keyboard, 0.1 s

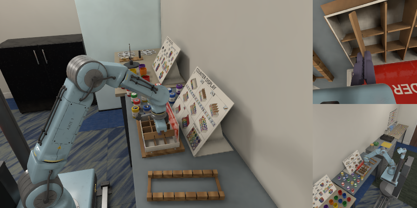R -10 612 752, 0 100 0, -17 0 99, 2. Base. Camera 694, -2 52 85, 100 4 0

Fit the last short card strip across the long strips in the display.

> f5 x2
